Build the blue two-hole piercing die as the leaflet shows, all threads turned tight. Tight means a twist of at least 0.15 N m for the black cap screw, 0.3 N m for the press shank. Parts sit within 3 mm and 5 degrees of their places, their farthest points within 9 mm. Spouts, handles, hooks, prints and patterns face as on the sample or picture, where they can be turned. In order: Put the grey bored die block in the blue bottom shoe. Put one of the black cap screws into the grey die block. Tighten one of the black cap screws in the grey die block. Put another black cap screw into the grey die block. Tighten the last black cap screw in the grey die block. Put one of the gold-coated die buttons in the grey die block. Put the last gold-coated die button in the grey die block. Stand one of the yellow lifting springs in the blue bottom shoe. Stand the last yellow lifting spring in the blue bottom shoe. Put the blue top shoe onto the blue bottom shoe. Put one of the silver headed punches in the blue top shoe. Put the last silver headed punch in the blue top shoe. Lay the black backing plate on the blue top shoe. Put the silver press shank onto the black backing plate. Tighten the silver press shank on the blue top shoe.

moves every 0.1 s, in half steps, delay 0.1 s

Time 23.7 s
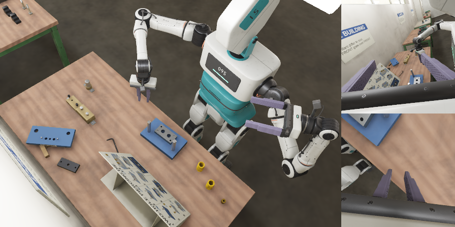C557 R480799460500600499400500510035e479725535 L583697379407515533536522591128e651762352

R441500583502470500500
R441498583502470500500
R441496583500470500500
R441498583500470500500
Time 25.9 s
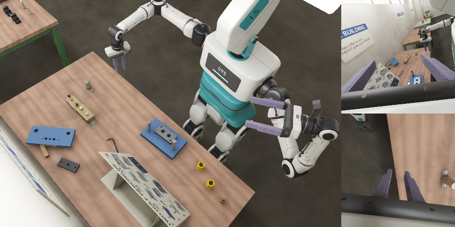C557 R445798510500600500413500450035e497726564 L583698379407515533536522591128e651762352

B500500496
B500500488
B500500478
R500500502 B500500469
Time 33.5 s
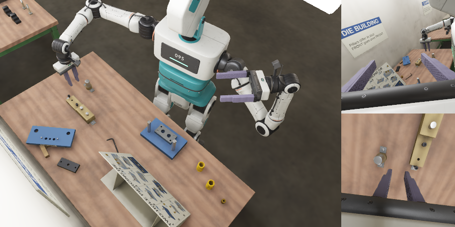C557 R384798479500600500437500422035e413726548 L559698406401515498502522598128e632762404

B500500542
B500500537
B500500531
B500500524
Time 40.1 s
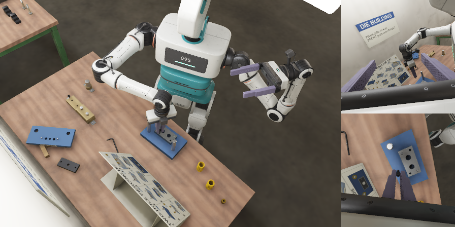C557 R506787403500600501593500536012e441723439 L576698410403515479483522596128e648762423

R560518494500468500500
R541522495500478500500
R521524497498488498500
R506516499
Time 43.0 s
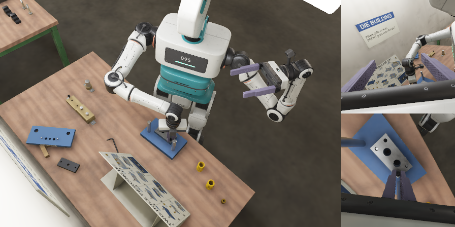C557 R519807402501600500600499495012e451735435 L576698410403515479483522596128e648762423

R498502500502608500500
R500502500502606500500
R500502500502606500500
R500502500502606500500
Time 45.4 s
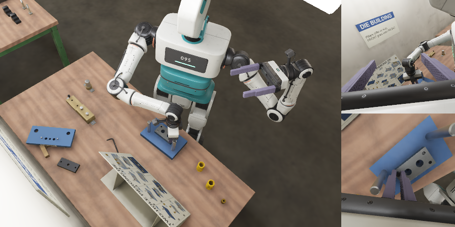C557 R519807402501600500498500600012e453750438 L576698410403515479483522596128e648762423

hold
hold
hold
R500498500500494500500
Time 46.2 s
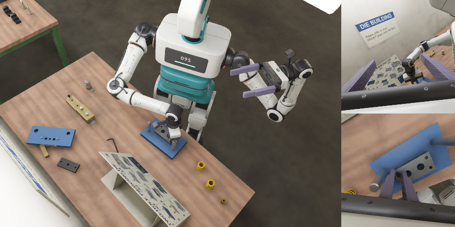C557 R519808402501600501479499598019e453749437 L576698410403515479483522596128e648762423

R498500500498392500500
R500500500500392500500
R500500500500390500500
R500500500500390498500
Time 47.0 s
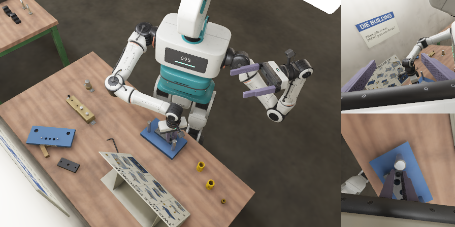C557 R519807402501600500407501463019e452742436 L576698410403515479483522596128e648762423

R500500500500392500500
R500500500500392498500
R500500500500390498500
R498500498498390500500
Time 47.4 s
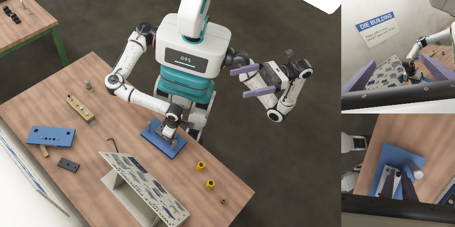C557 R519808402501600500464501407019e452739435 L576698410403515479483522596128e648762423

R500500500498390500500
R500500500500390500500
R500500500500390500500
R500500500500390500500
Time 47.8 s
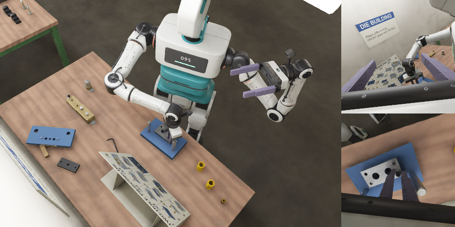C557 R519807402501600500545500411019e451736435 L576698410403515479483522596128e648762423

R500500500500390500500
R500500500500390500500
R500500500498390498500
R500500500498392498500
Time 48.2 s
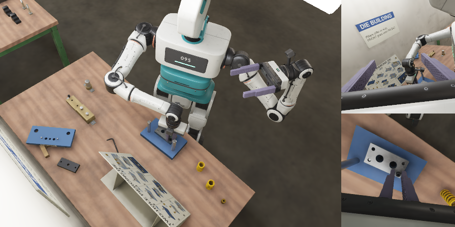C557 R519808402501600500593500464019e452734434 L576698410403515479483522596128e648762423

R500500500500392500500
R500500500500392502500
R500500500498408500500
R500500500500428500500
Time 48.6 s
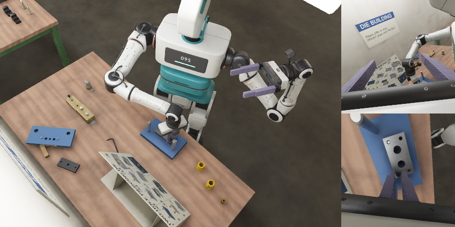C557 R519808402501600500590499544019e452733434 L576698410403515479483522596128e648762423

R500500500500460500500
R500500500500486500500
R500500500
R500500500500500500481
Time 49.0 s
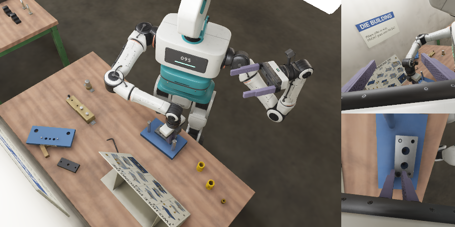C557 R519808402501600500570499572019e451732434 L576698410403515479483522596128e648762423

hold
hold
hold
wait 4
R498500500500530500500
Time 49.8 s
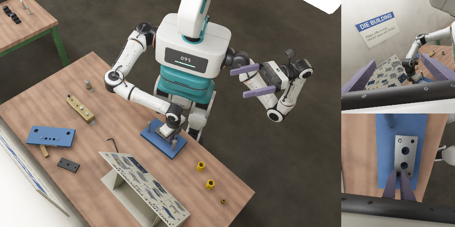C557 R519808402501600500570499572011e452732434 L576698410403515479483522596128e648762423

R498500500500562500500
R498500500500584500500
R500500500502600500500
R500500500502608500500
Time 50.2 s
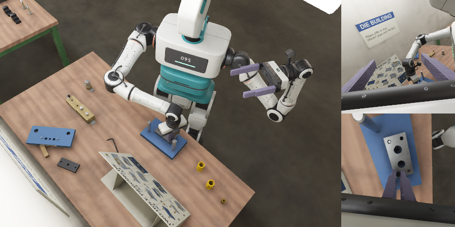C557 R519808402501600500588499547011e451733434 L576698410403515479483522596128e648762423

R500500500502610500500
R500500500502610500500
R500500500502610500500
R500500500502610500500
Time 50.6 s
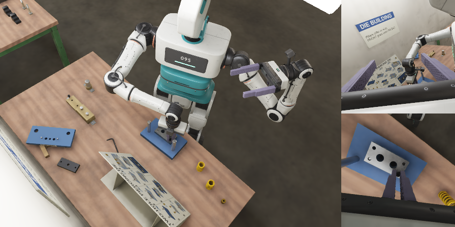C557 R519808402501600500591499458011e451735435 L576698410403515479483522596128e648762423

R500500500502610500500e500516502
R500500500502610500500
R500500500502610500500
R500500500502610500500
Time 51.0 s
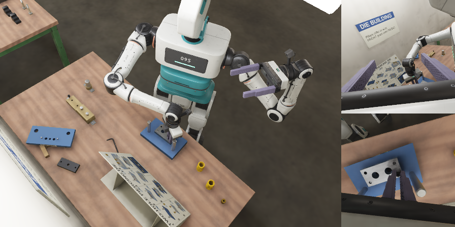C557 R519808402501600500530499405011e451737435 L576698410403515480483522596128e648762423

R500500500502610500500
R500500500502610500500
R500500500502608500500
R500500500502608500500
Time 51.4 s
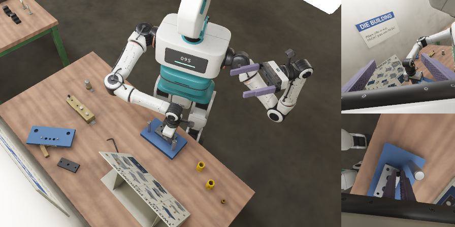C557 R519808402501600499450500414011e451739435 L576698410403515479483522596128e648762423

R500500500502610500500
R500500498502610500500
R500500498502610498500
R500500498500610500500
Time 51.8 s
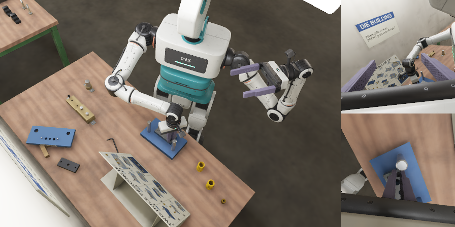C557 R519808402500600500402500479011e452742436 L576698410403515479483522596128e648762423

R500500498500610500500
R500500498500610500500
R500500500500610500500
R500500500500610500500
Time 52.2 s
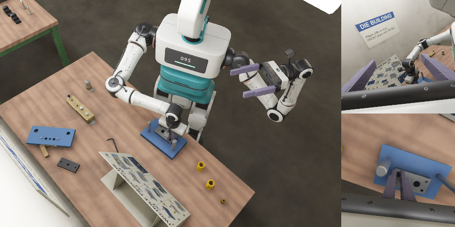C557 R519808402501600500419501558011e452745436 L576698410403515479483522596128e648762423

R500500500502606500500e507524505
R500500500502592500500
R500500500502572500510
R500500500502540500508
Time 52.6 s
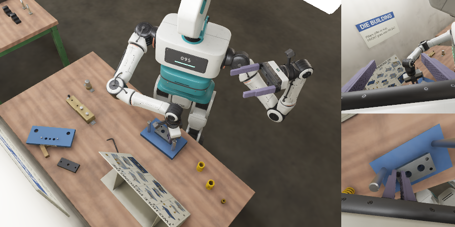C557 R519808402501600500483500599011e453750437 L576697410403515479483522596128e648762423

hold
hold
R500500500500494500500
R500500500500472500500
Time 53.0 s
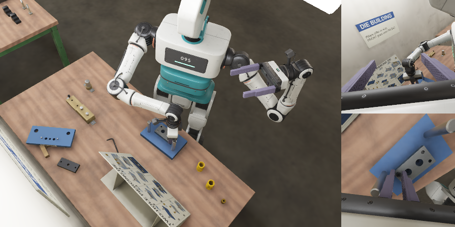C557 R519808402501600500501500600019e454750437 L576698410403515479483522596128e648762423

R500500500500444500500
R500500500500416500500
R500500500498398500500
R500500500498392500500
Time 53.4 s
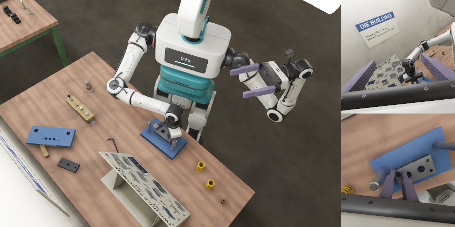C557 R519808402501600500462500592019e453748437 L576698410403515479483522596128e648762423

R500498500500390498500
R500500500500390500500
R500500500500392500500
R500500500500390498500
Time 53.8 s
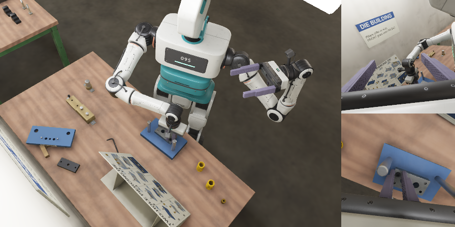C557 R519808402501600500406501535019e452744436 L576698410403515479483522596128e648762423

R500500500498390498500
R500500500498392500500
R500500500500390500500
R500500500500390500500
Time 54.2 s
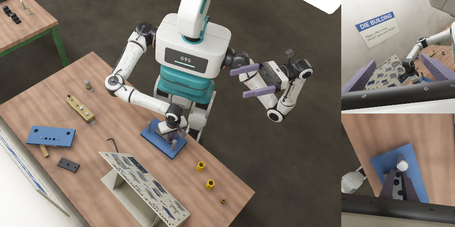C557 R519808402501600500411501454019e452741436 L576698410403515479483522596128e648762423

R500500500498390498500
R500500500498390498500
R500500500500390500500
R500500500500390500500
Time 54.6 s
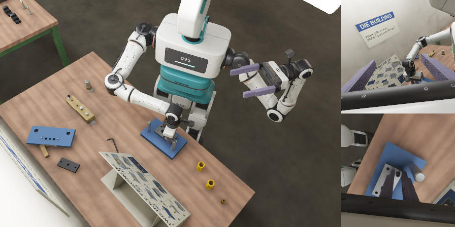C557 R519808402501600500475500403019e451738435 L576698410403515479483522596128e648762423

R500500500500392500500
R498500500498392500500
R500500500498390500500
R500500500500390500500
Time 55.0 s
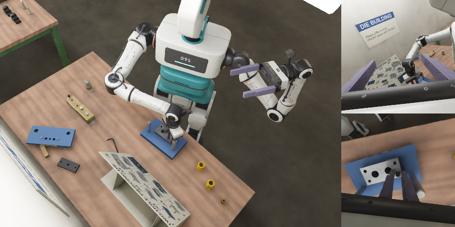C557 R519808402501600500554500416019e451736435 L576698410403515479483522596128e648762423

R500498500500390500500
R500500500500390500500
R500500500500390500500
R500500500500390500500
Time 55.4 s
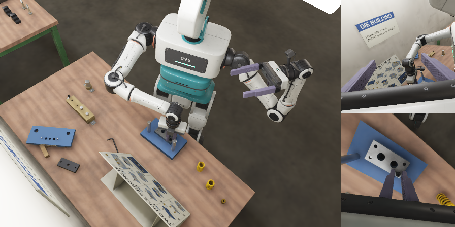C557 R519808402501600500599499484019e451734435 L576698410403515479483522596128e648762423

R500500500500394500500
R500500500500408498500
R500500500498428498500
R500500500498460500500
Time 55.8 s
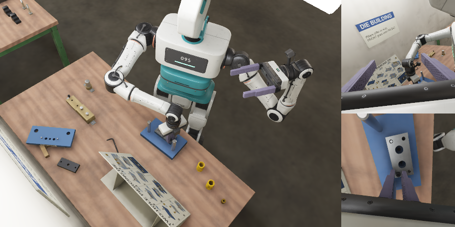C557 R519808402501600501586499551019e452733434 L576698410403515479483522596128e648762423

hold
hold
R500500500500500500481
hold
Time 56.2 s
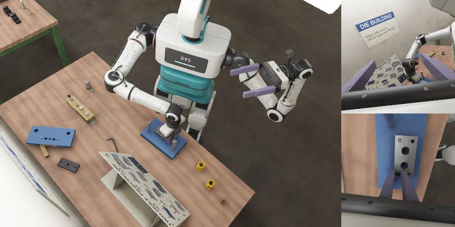C557 R519808402501600500570499571019e451733434 L576698410403515479483522596128e648762423

hold
hold
hold
hold
R498500500500528500500
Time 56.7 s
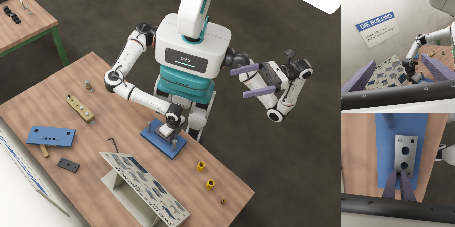C557 R519808402501600500570499571012e451733434 L576698410403515479483522596128e648762423

R498500500502560500500
R500500500502586500500
R500500500502602500500
R500500500502608500500
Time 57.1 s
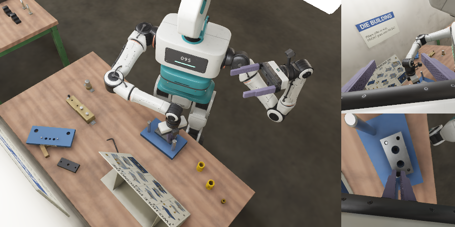C557 R519808402501600500592499538012e451733434 L576698410403515479483522596128e648762423

R500500500502608500500
R500500500502610500500
R500500500502610500500
R500500500502610500500
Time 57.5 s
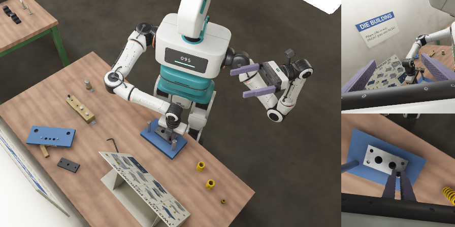C557 R519808402501600500591499458012e451735435 L576698410403515479483522596128e648762423

R500500500502610500500
R500500500502610500500
R500500500502608500500
R500500500502608500500e504516501
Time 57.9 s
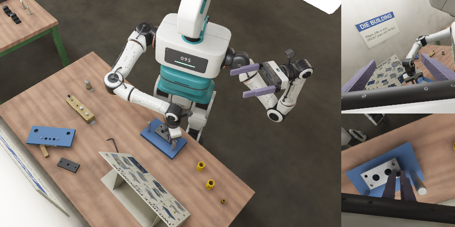C557 R519808402501600500520500402012e451736435 L576698410403515479483522596128e648762423

R500500500502610500500
R500500500502610500500
R500500500502610500500
R500500498502610500500
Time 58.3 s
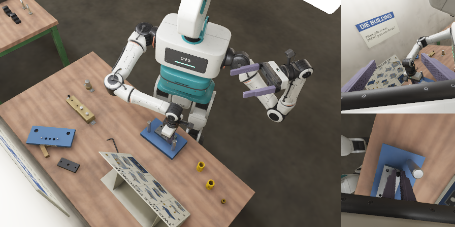C557 R519808402501600500441500419012e451739435 L576698410403515479483522596128e648762423

R500500498502610500500
R500500498502610500500
R500500498502610500500
R500500498502610500500
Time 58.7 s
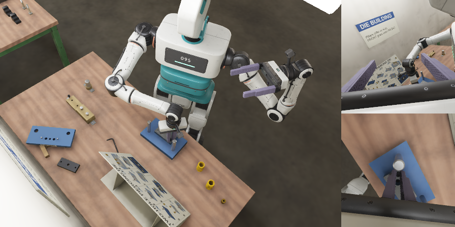C557 R519808402501600500401501489012e452742436 L576698410403515479483522596128e648762423

R500500498500610500500
R500500498500610500500
R500500498500608500500
R500500498500608500500
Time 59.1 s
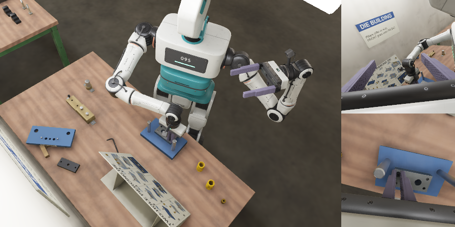C557 R519808402501600500425501566012e452745436 L576698410403515479483522596128e648762423

R500500500502606500500
R500500500502592500500
R500500500502572500510
R500500500502540500507
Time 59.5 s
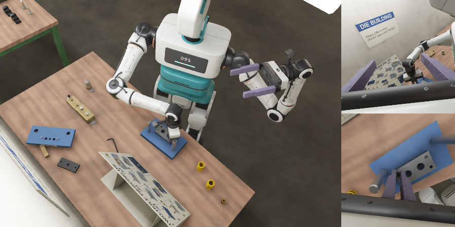C557 R519808402501600500489500599012e453748437 L576698410403515479483522596128e648762423

R500500500502514500500
hold
hold
R500500500
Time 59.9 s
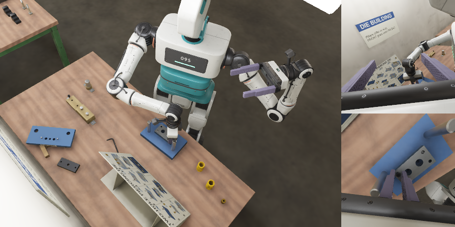C557 R519808402501600500501500600019e453749437 L576698410403515479483522596128e648762423

R500500500500494500500
R500500500500470500500
R500500500500442500500
R500500500498418500500
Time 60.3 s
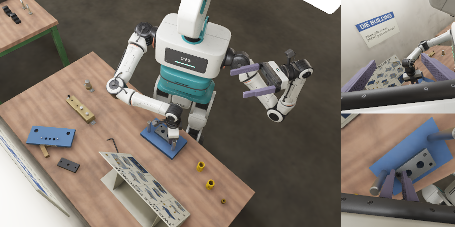C557 R519808402501600500491500600019e453749437 L576698410403515479483522596128e648762423

R500500500498400500500
R500500500500392500500
R500500500500390500500
R500498500498390498500
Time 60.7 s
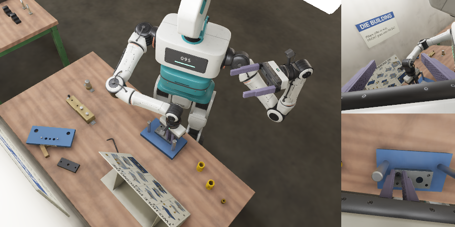C557 R519808402501600501421500562019e453745436 L576698410403515479483522596128e648762423

R500500500498390498500
R500500500500390500500
R500500500500390500500
R500500500498390500500
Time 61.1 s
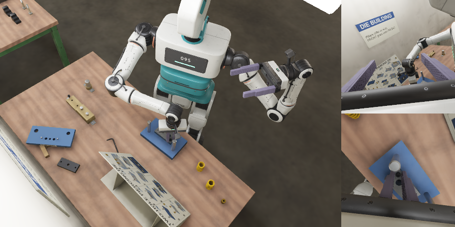C557 R519808402501600501401501483019e452742436 L576698410403515479483522596128e648762423

R500500500498392500500
R500500500500392500500
R500500500500390498500
R500500500500390498500
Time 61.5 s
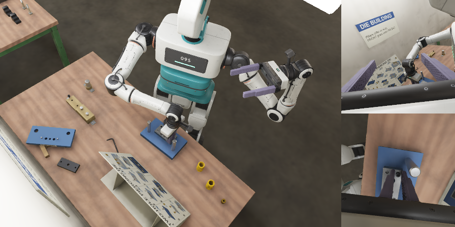C557 R519808402501600500446501416019e452739435 L576698410403515479483522596128e648762423

R500500500498390500500
R500500500498390500500
R500500500500390500500
R498500500500390500500
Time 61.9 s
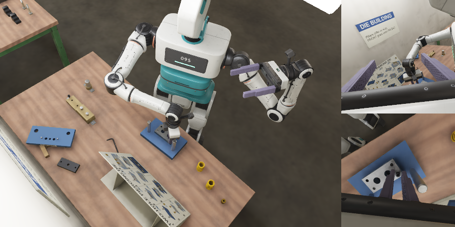C557 R519808402501600500526500404019e451737435 L576698410403515479483522596128e648762423

R500500500500390500500
R500500500500392500500
R500500500500392500500
R500500500498390500500
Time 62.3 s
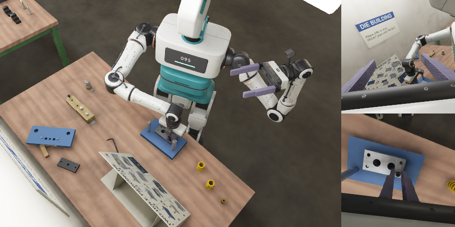C557 R519808402501600500589500454019e452735434 L576698410403515479483522596128e648762423

R500500500498390498500
R500500500500390500500
R500500500500394500500
R500500500500408500500
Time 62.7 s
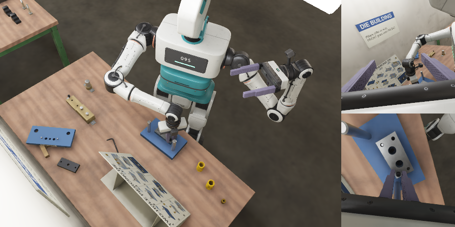C557 R519808402501600500594499535019e451733434 L576698410403515479483522596128e648762423

R500500500500428500500
R500500500500458500500
hold
hold
